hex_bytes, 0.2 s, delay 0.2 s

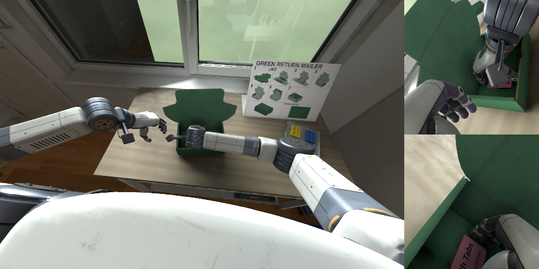R -43 619 366, -1 100 0, -4 0 100, 89, tips 15 -4 124, 21 98 125, 4 102 125, -13 98 121, -28 98 106. L -192 482 311, 0 100 0, -74 0 -67, 52, tips 15 -13 124, 21 -80 125, 4 -80 126, -12 -81 121, -27 -83 109. Base. Head 10 57. Camera 1377, 0 84 55, 100 0 0

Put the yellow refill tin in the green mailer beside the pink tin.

7C47E65D37F280281E1788008008008008008008017C6801800800800800800800800800800800800800748800800800800800800800800800800800800800800800800800800800800
